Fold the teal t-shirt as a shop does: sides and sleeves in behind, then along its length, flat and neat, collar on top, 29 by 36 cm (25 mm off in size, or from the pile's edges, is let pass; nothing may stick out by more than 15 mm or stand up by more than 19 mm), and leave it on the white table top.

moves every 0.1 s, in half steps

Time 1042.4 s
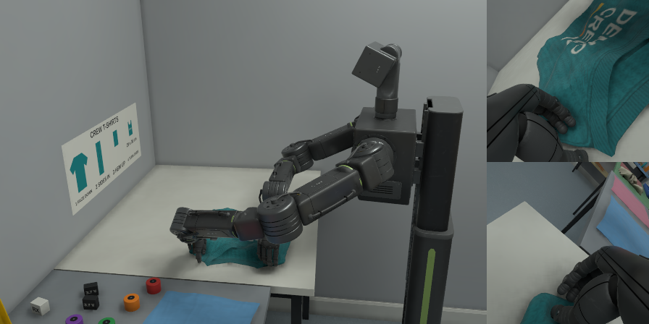C520 R522690555503600509476510403013t513526604i518552606m503552605r489548603l476550593e549641644 L466690565501600508489508401028t513481605i518440605m504440605r490440602l476438592e522629503

R501492494498500501500i500512500m500511500
R501494494r500508499l501507499 L501496496496500501500
R499498494r500505500l501506499 L503498497m500499500
R500496492498500501500r500503500 L501498494
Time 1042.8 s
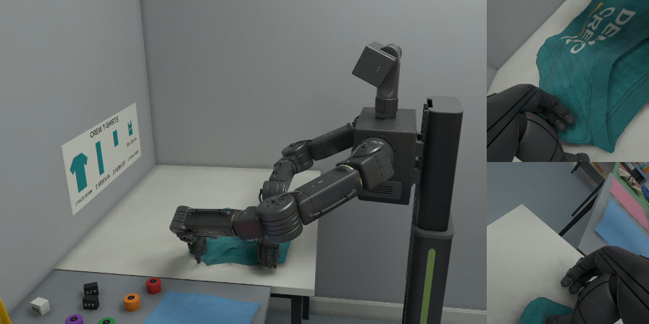C520 R522689553502600508476509403035t513516604i518563606m503563605r489563602l476564592e549640643 L466689564500600506489506401035t513485604i518437605m504437605r490436602l476434592e522628503

R500496492496500501500 L501498494498500500500
R501500496 L503500497
R502504499 L502504499
R502508500 L502506500
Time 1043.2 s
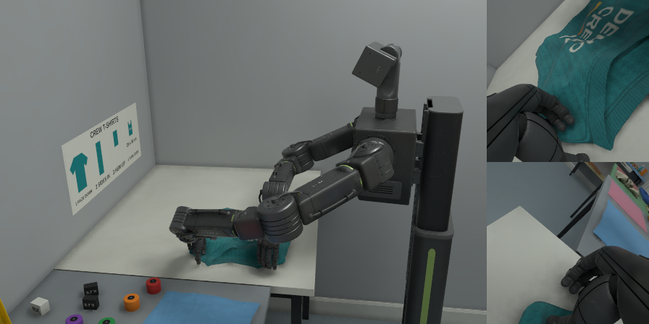C520 R521689552502600507476507403036t513515604i518564606m503563605r489564602l477566591e549641643 L466690563501600506489506401036t513485604i518437605m504436605r490436602l476434592e522628503

R502508500 L502508500
R502506500
R501504502 L504504501
hold
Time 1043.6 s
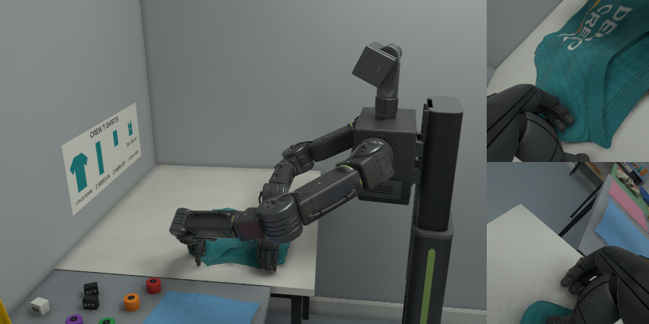C520 R521690552502600507476507403036t513515604i518564606m503563605r489564602l477566591e550642642 L466691563501600505489506401036t513485604i518437605m504436605r490436602l476434592e522629503

hold
L502500500
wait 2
R503500503502500500500t500503500i500497500m500497500r500497500l500496500 L503500503t500498500i500503500m500503500r500503500l500503500
R505500505t500505500i500494500m500495500r500495500l500494500 L503500505502500500500t500495500i500505500m500508500r500505500l500505500
R504500507r500495500l500494500 L504500507504500499500i500505500m500510500r500505500l500505500
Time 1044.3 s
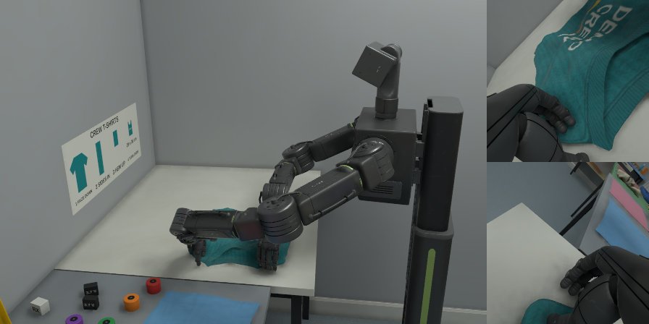C520 R522691553502600507476508403029t513518604i518560606m503560605r489561602l477562591e550642642 L466691563501600506489506401030t513483604i518440605m504441605r490440602l476437592e522629503

R504500509t500504500i500494500m500495500r500494500l500494500 L504500509506500499500i500505500m500505500r500505500l500505500
R504500509502500499500t500504500i500495500m500495500r500494500l500495500 L504500509506500499500t500496500i500505500m500504500r500505500l501505500
R504500509 L504502509506500499500t500496500i500505500r500504500l501505500
R506500510t500504500m500497500 L504502509506500499500t500496500i500503500
